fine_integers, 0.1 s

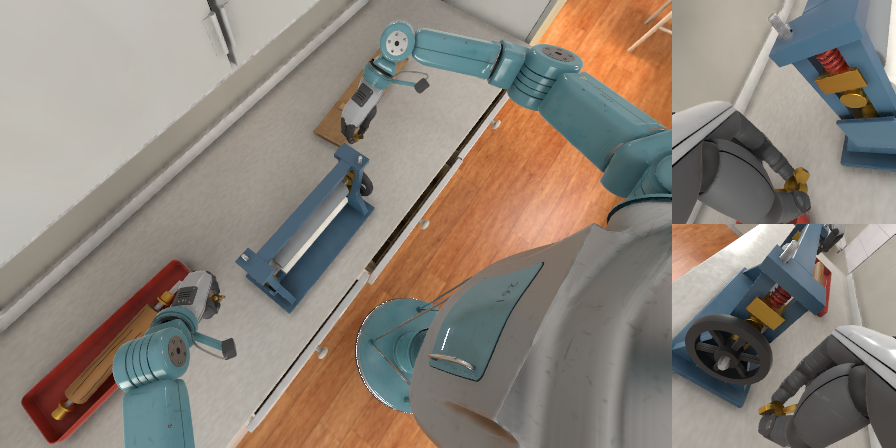R 535 -231 161, 0 0 -100, 19 98 0, 5, tips 15 33 124, 15 60 125, 6 44 66. L 531 255 153, 0 0 -100, -72 69 0, 5, tips 16 -32 124, 16 -61 126, 6 -44 67. Base. Camera 289 176 801, 21 -29 -93, -79 -61 1
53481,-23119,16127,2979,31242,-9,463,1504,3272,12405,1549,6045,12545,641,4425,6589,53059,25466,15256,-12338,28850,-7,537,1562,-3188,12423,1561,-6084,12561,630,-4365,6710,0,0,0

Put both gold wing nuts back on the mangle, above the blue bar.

53381,-22919,21527,4610,31043,-12,0,1604,4272,12105,1649,5145,12245,641,4525,6289,53060,25065,20356,-11959,29009,-8,0,1629,-3692,12311,1660,-5545,12443,622,-4359,6689,2,11,4
